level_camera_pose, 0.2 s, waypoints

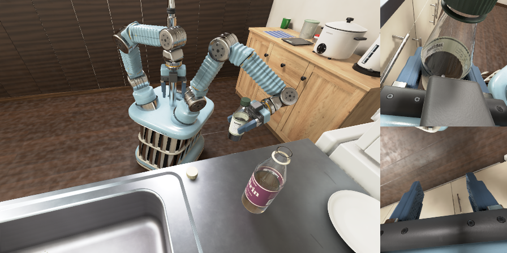R -49 408 664, 0 100 0, 100 0 5, 70. L 200 448 525, -86 37 -35, -38 0 93, 61. Camera 1243, 3 66 75, 100 -5 0
R488602416500600500600500505070 L550612381414537465462500593061

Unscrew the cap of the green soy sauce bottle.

R490602413500600500588500453070 L544624388408537492491500600054
